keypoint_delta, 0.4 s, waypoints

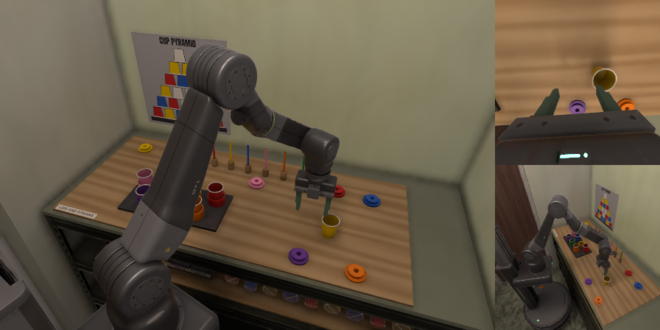R 187 716 739, 0 100 0, 95 0 -31, 72. Base. Camera 826, 0 60 80, 100 1 0

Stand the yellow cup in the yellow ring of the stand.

R560506489498500501506499498
